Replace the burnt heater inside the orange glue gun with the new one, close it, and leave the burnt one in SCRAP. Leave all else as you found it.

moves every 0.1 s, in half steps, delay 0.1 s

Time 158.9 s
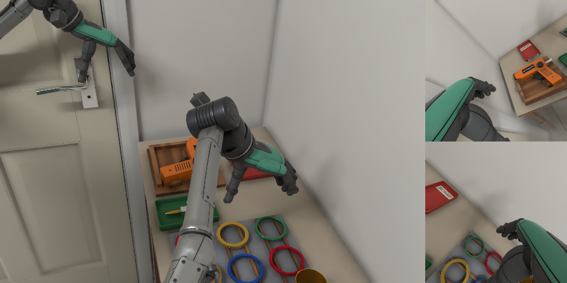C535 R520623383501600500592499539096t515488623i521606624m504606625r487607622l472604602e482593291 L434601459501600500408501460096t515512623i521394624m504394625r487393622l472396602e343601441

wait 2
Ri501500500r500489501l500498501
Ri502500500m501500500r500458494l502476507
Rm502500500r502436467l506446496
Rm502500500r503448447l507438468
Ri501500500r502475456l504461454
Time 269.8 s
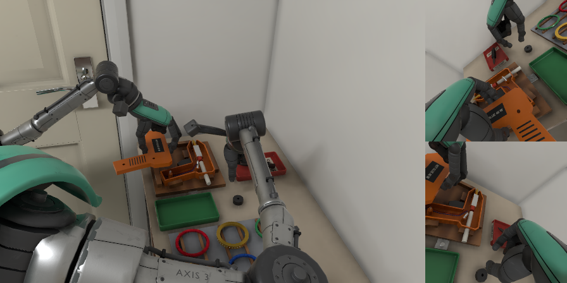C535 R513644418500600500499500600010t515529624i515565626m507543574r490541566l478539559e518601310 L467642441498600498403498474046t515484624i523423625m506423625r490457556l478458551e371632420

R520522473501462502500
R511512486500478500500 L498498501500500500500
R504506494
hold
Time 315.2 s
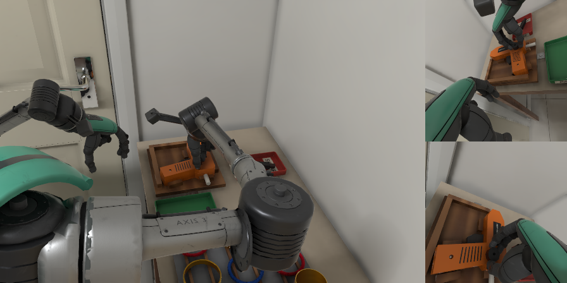C535 R491647438500600500532500595018t514530624i524564625m506562625r490541557l478541552e516593335 L437640424500600500433500425066t515494624i524412625m507413625r490460566l479461559e348633422

R499502503499618498500t503506499i499498500r500502499
R499500503499608498500t503509498i499497500m500497499e458512580
R498500501498586496500t504514496i499495499m500496498
R498500501498556496500
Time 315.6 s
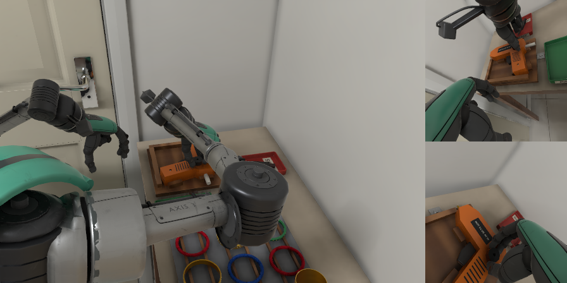C535 R490647438499600501583500556019t513529624i523564625m506562625r490543556l478542551e511595346 L437639424500600500433500425066t515494624i524412625m507413625r490460566l479461559e348633422

R498500501497528499500t504512498m500496499
Rt504510498i499496499
Rt504508498i500497499m500497499
Rt504504499i500499500m500499500
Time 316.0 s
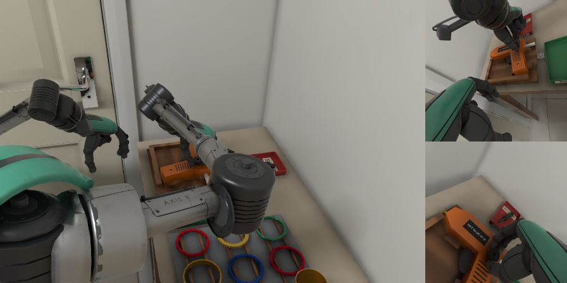C535 R490647438500600501592499540018t514530624i523564625m506562625r490543556l478542551e507596351 L437640424500600500433500425066t515494624i524412625m507413625r490460566l479461559e348633422

R498500501498504501500t502501500i500501500m501500500r500499502l501499502
R499500503498522501500t502502500r500499504l501499504
R499500503498542501500t502502500r500498505l501498504
R496500502497554499500t502504500i500499500r500499504l500499503
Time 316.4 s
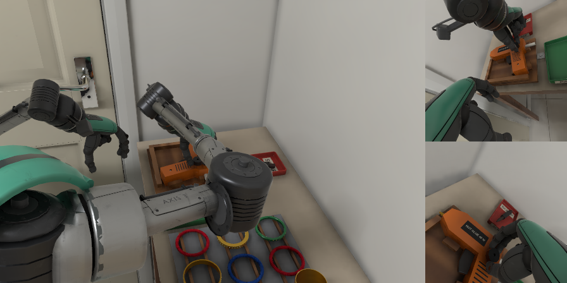C535 R491647438500600501596500527021t514528625i524565625m507563625r490541560l479540555e505597354 L437640424500600500433500425066t515494624i524412625m507413625r490460566l479461559e348633422

R496500502497554499500t502506499i500498500m500498499e466504540
R498500501497536499500
Rt503504499r500500499
R499500498498504501500
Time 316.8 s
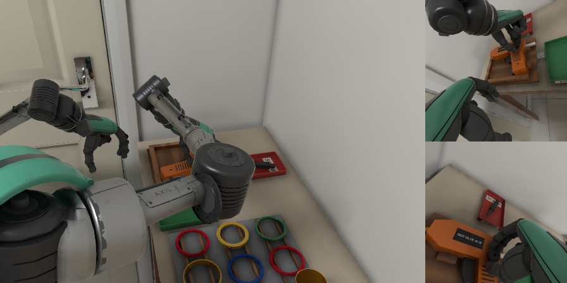C535 R490647438501600500600499502020t514528625i524564625m507563625r490541562l478540556e500597360 L437640425500600500433500425066t515494624i524412625m507413625r490460566l479461559e348633422

Rt503503499i500500499r499500500
R498500501t502503499m499498499r500500501
R498500501500488500500t501502500i499500500m500499500
R498500501501466502500t499500500i500500501m501500500r501500500
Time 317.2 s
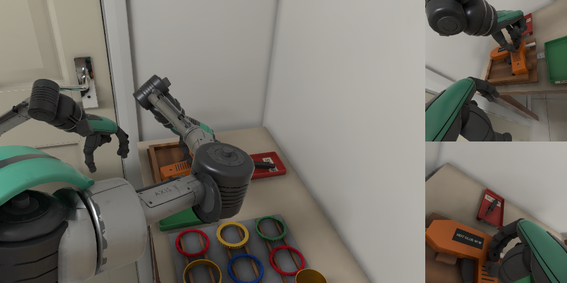C535 R490648438500600500600500502021t515528624i524564625m506563625r490541562l478540556e500597360 L437640425500600500433500425066t515494624i524412625m507413625r490460566l479461559e348633422

R502500499499436503500t500499500m501501500r500500499
R502502499499408503500t500498500i500501500m500502500e552484433
R501502497499390503500t500497500i500503500m500502500
R500502496499384503500t499497500i500504500m500503500
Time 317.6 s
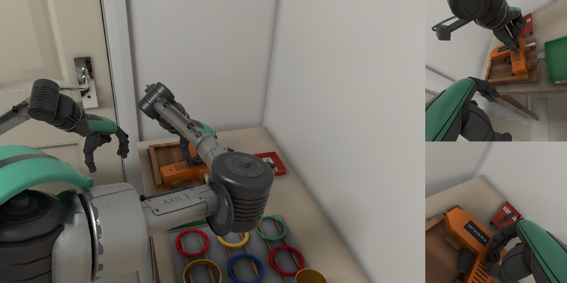C535 R490647438500600500587500549024t515526625i523565625m507565626r490541561l478540556e507596352 L437640425500600500433500425066t515494624i524412625m507413625r490460566l479461559e348633422

R501504497500384504500t500497500i500506500m500504500r500500502l500500501e543486418
R501504497500384504500l500500502
R501504497500390504500t501503500i501500500m499499500r500500504l501499503e522478452
R500504500502400504500t502516497i500492499m499492498r500500502l501500502
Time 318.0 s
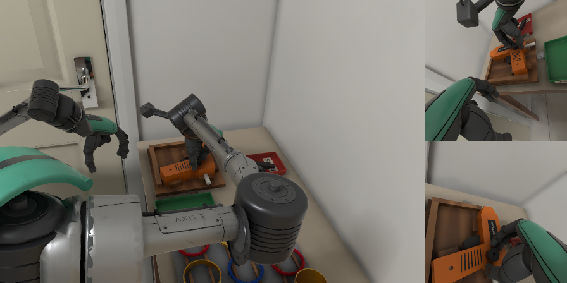C535 R490647438501600499516501599031t515524625i523570625m507568625r490541564l478539558e516592334 L437640424500600500433500425066t515494624i524412625m507413625r490460566l479461559e348633422

R500502500502408504500t504535487i499482495m499483493r500500499l501500499
R500502500502418504500t507548473i497474490m499476488r500500497l501500497
R501500502500432504500l501500497
R499500503501472502500t504537481i496481493m498481491r500500497l501500497e496500511
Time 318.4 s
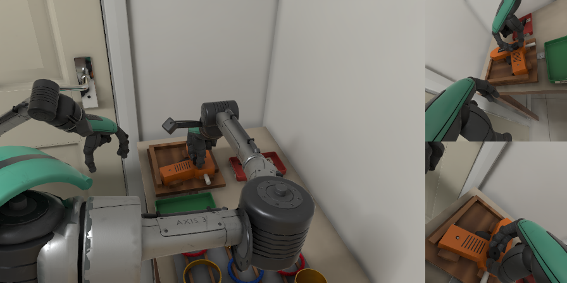C535 R491648438501600500465500594016t517532623i525563624m509563624r490541563l479539557e517591333 L437640424500600500433500425066t515494624i524412625m507413625r490460566l479461559e348633422

R498500501500514500500t502531486i496486495m496485494r500500497
R499500498499554498500t502524491i496490497m497489496l500500498
R500500500499578498500t501516495i498493499m499493498r500500497l500500498e503496492
R501502502499590498500t501507498i499497500m500497499l500500498
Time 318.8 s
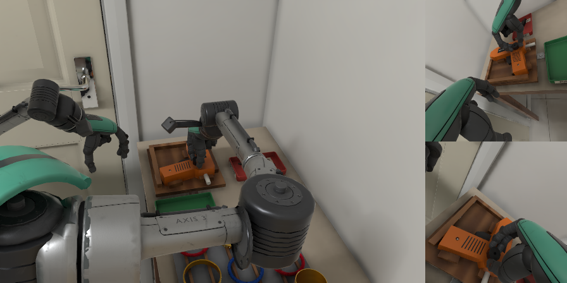C535 R490647437500600500486500599017t515532624i524564625m506563625r490540559l479539554e517590333 L437640424500600500433500425066t515494624i524412625m507413625r490460566l479461559e348633422

R501502502501594497500t501498500i500501500m500501500r500501497l500501498
R501502502500596496500t501498500i500502500r499501499l500501499
R501502502498596496500r499501502l500501502
R500500500498596496500t502506499i499499500m500498500r500500504l500500503e474508561
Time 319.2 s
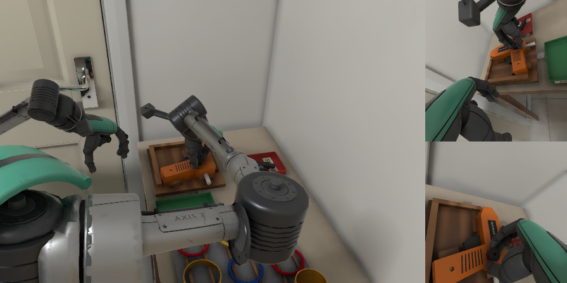C535 R490647438500600500542500591021t515528624i524565625m506565625r490541557l479540552e516592336 L437640424500600500433500425066t515494624i524412625m507413625r490460566l479461559e348633422

R500500500498596496500t503515496i499495499m500494498r500500503
R500500500498582496500t502523492i499490497m500489496r500501500l501500500
R499500503499564498500t503525491i499488496m499488495r500501498l500501498
R501500502499540498500t503523492i498489497r500501497
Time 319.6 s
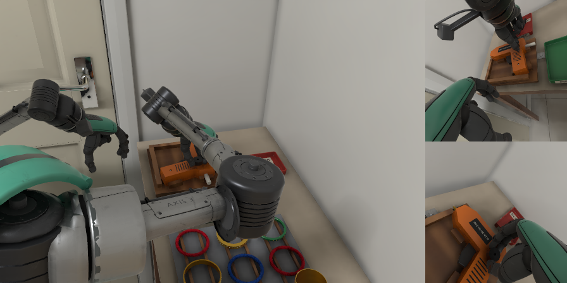C535 R490648438499600501588500547017t513531623i524563624m506563624r490542560l479540554e509595350 L437640425500600500433500425066t515494624i524412625m507413625r490460566l479461559e348633422

Rt504520493i498491497m499490496l500501498
Rt505512497i499496499m500494498r500501497l500501498
Rt505506499i500499500m501498500
hold
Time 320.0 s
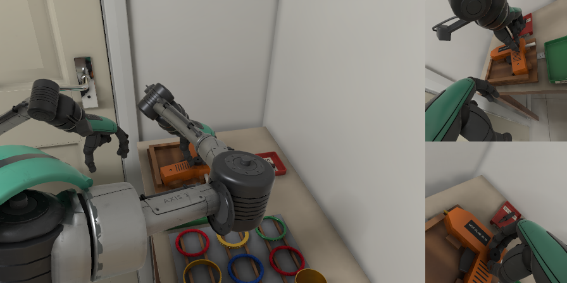C535 R490648438500600500592500540017t513530624i524563625m505563625r490543557l478542552e507595352 L437640425500600500433500425066t515494624i524412625m507413625r490460566l479461559e348633422

R500500500499506498500t504505499i499500500m500498499
R500500500499526498500t503502500i499501500m500500499r500499502l501499501e486498522
R500500500500546500500m500499500r500499504l501498503
R499500503500556500500t502507498i500498499m500497499
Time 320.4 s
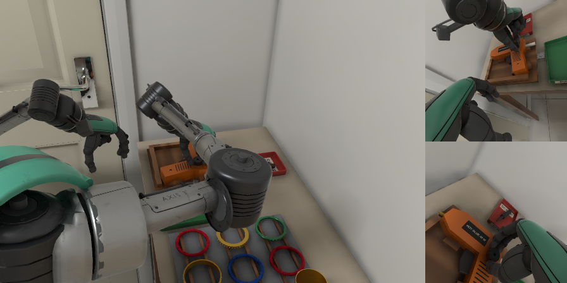C535 R490647438500600500597500525021t514529624i523565625m506564625r490542558l479541552e505595355 L437640424500600500433500425066t515494624i524412625m507413625r490460566l479461559e348633422

R499500503499552498500t503512497i500495499m500495499r499500501l500500501
R498498501499532498500t503513497i500494499m500495498r499501498l500501499
Rl500501498
Rt504511498i499495499r500501498
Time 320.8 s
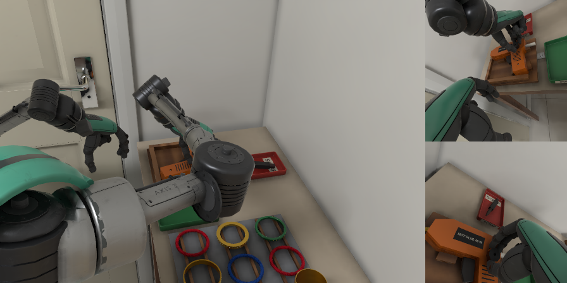C535 R490648438500600500600500501018t514530624i524564625m506563625r490542558l478541553e500597360 L437640425500600500433500425066t515494624i524412625m507413625r490460566l479461559e348633422

Rt503506499i499498499m500497499r500501498l500501498
R500500500500498500500t503505499m500498499r500500499l500500499
R500500500500484500500t501502500i500499500m500499500l501500500
R500500500501460502500t500500499i501500500m500500499r500500501l500499501
R502500499501430502500t500499500i500501500m500501500r500500501l500500501e543484451
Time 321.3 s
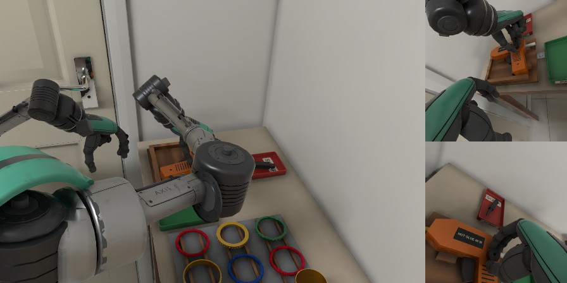C535 R490647438500600500600500505020t515529625i524565625m506564625r490543556l478541551e501597359 L437640425500600500433500425066t515494624i524412625m507413625r490460566l479461559e348633422

R502502499501404502500t499498500m500502500
R502502499499388503500t499498500i500503500m500502500
R501502497499382503500t499496500i500504500m500504500e549482412
R503502496500384504500t499496500i500505500m500504500r500500502l501498503
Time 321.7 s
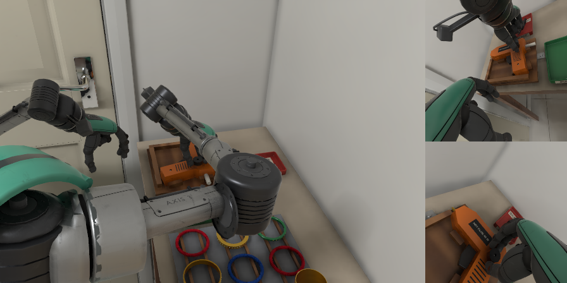C535 R490647438500600500579500561023t515527625i524566625m506566625r490543557l478541552e511594347 L437640425500600500433500425066t515494624i524412625m507413625r490460566l479461559e348633422

R501502497500386504500t501500500i500502500m500501500r500498507l501498505
R499504498500392504500t501505500i500497500m500496500r500498508l501498507e519482456
R500504500502402504500
R500502500502412504500
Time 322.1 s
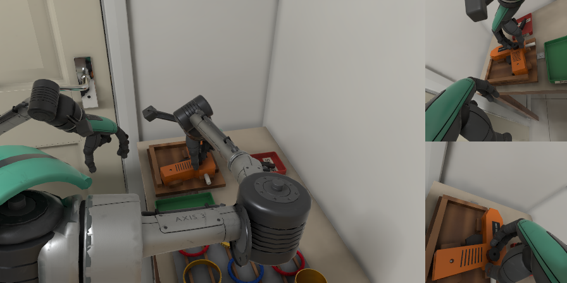C535 R490647438501600499513501599027t515526625i524569625m506567625r490541563l479539557e517590334 L437640424500600500433500425066t515494624i524412625m507413625r490460566l479461559e348633422

R500502500502422504500t500503499i500501500
R500500500502436504500t501513496i499496499m500495498r500500499l500500499
R500500500501476502500t502522492i499492497m500491496r500500497l501500497
R500500500500518500500t502526490i498487496m499488495e503488496
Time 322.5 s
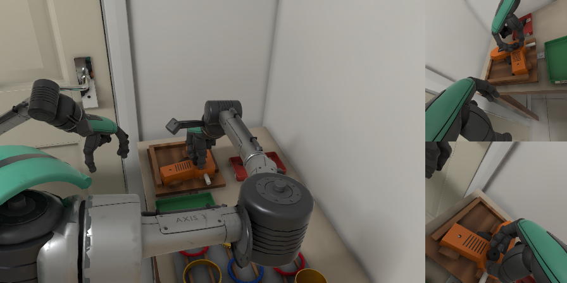C535 R491647438500600500457500590019t516531624i523566625m506564625r490541565l478539559e516591334 L437640425500600500433500425066t515494624i524412625m507413625r490460566l479461559e348633422

R498500501499556498500t501522492i499489497m499491496r500500497l501501497e506490488
R500500500499578498500t502523491m499490496r500500497l501501497e502510490
R498500501499590498500t503521492m500491496
R501500502499596498500t504515496i499494499m500493498r500500497l500500498
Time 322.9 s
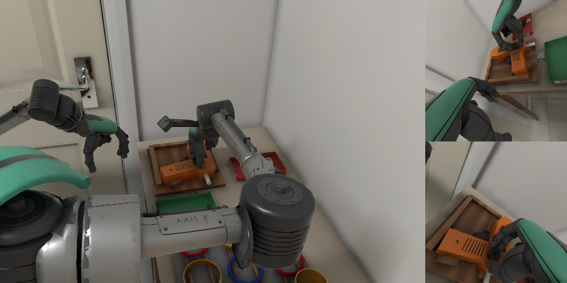C535 R490647438500600500487500599017t513532623i524564624m506563624r490541562l479540556e517591333 L437640424500600500433500425066t515494624i524412625m507413625r490460566l479461559e348633422

R501500502501598497500t505514496i498495499l500500498
R501500502500598496500t506513496i499496499m500494498r500501497l500500498
R499500503498596496500t506511497i499498499m500497498l500501498
R499500503499594498500t507508498i499499499m500498499r500501498
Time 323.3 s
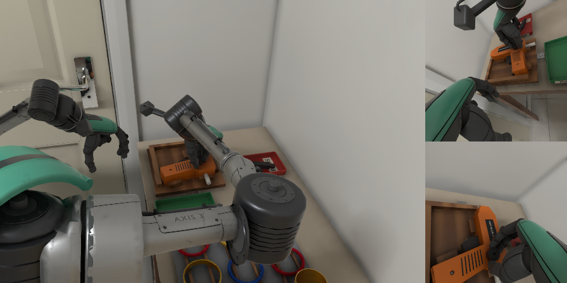C535 R490647438500600501551500586017t511531624i524564625m506562624r490541559l479540553e515594338 L437640424500600500433500425066t515494624i524412625m507413625r490460566l479461559e348633422

R499500503499580498500t508508498m500499499r500501498l500501499e465504566
R499498503499562498500t509512497i499496499m500497499l500501499e470492554
R497498504499538498500t509519494i499493498m500494497r500501499
Rt510521493i499492498m500493497
